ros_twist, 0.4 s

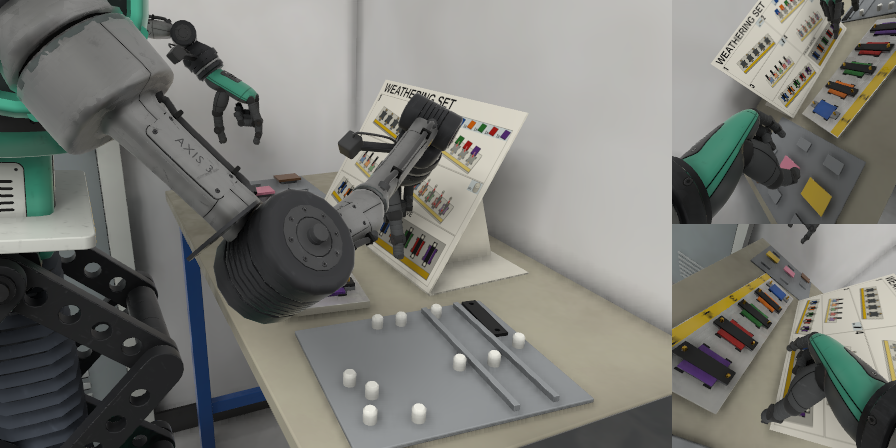R 475 -37 77, 0 0 -100, 11 99 0, 71, tips 15 -12 123, 15 105 124, 7 44 74, -10 40 66, -21 39 59. L 371 386 155, 0 0 -100, -86 50 0, 35, tips 15 -12 124, 15 -81 126, 7 -43 74, -10 -40 66, -21 -39 60. Base. Camera 65 -768 413, 39 85 -35, 91 -41 0

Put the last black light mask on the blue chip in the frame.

right_twist: {linear: {x: 0.085, y: -0.209, z: 0.001}, angular: {x: 0.01, y: 0.00, z: 0.02}}
right_gripper: {position: 0.071}
right_thumb: {thumb_x: -0.001, thumb_y: -0.002, thumb_z: 0.000}
right_index: {index_x: 0.000, index_y: 0.000, index_z: 0.000}
right_middle: {middle_x: 0.000, middle_y: 0.000, middle_z: 0.000}
right_ring: {ring_x: 0.000, ring_y: 0.000, ring_z: 0.000}
right_little: {little_x: 0.000, little_y: 0.000, little_z: 0.000}
left_twist: {linear: {x: 0.000, y: 0.000, z: 0.000}, angular: {x: 0.00, y: 0.00, z: 0.00}}
left_gripper: {position: 0.035}
left_thumb: {thumb_x: 0.000, thumb_y: 0.000, thumb_z: 0.000}
left_index: {index_x: 0.000, index_y: 0.000, index_z: 0.000}
left_middle: {middle_x: 0.000, middle_y: 0.000, middle_z: 0.000}
left_ring: {ring_x: 0.000, ring_y: 0.000, ring_z: 0.000}
left_little: {little_x: 0.000, little_y: 0.000, little_z: 0.000}
cmd_vel: {linear: {x: 0.000, y: 0.000}, angular: {z: 0.000}}
